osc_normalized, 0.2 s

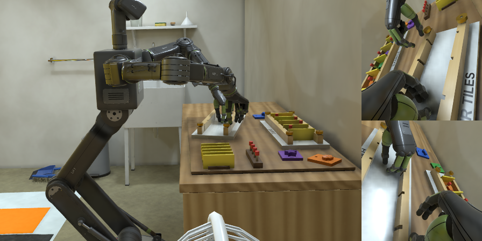R 496 -114 80, 0 0 -100, 64 77 0, 33, tips 17 22 124, 24 70 125, 6 71 125, -10 40 66, -21 39 59. L 458 74 44, 1 0 -100, -52 86 0, 15, tips 16 -32 124, 24 -62 125, 6 -62 125, -10 -40 66, -21 -39 59. Base. Camera 310 -1806 445, -2 98 -21, 100 2 -3

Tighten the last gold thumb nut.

[-0.060, -0.149, -0.001, 0.000, 0.000, 0.000, 0.33, -0.006, -0.011, -0.001, 0.000, 0.000, 0.000, 0.000, 0.000, 0.000, 0.000, 0.000, 0.000, 0.000, 0.000, 0.000, 0.002, -0.004, -0.001, 0.000, 0.000, 0.000, 0.98, 0.000, 0.000, 0.000, 0.000, 0.000, 0.000, 0.000, 0.000, 0.000, 0.000, 0.000, 0.000, 0.000, 0.000, 0.000, 0.000, 0.001, 0.001]
